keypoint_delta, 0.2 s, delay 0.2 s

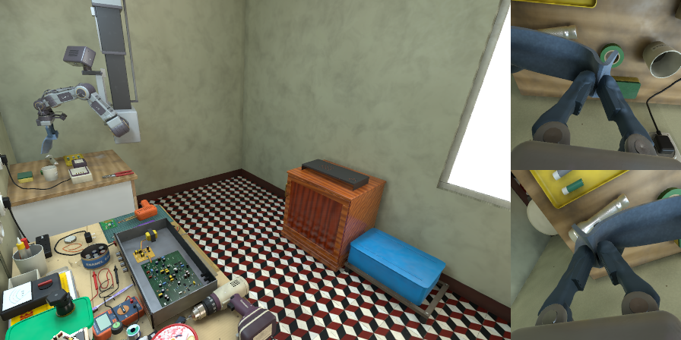R -1290 450 1640, 0 100 0, 48 0 -88, 4. L -1236 450 1543, 0 100 1, 48 1 -88, 3. Base. Camera 758, 2 38 93, 100 -4 0

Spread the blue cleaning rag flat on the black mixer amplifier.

R501500499498500504502500496 L501500499502500496498500504 B494526503
